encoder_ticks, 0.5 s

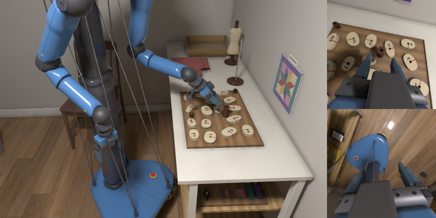R joints 2 -48 108 0 -60 14, 92 -216 812, 0 0 -100, -27 -96 0, 94. L joints -1 -21 105 -30 -47 44, 431 290 913, 61 35 -71, 50 -87 0, 56. Torso joints 832. Base. Camera 758 -839 1683, -41 70 -58, 87 49 -3
2068,1502,3278,2048,1364,2205,94,2035,1808,3239,1708,1508,2553,56,832,0,0,2048

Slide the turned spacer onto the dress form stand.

2069,1501,3278,2048,1365,2203,94,2093,1890,3094,1718,1592,2526,56,832,0,0,2048
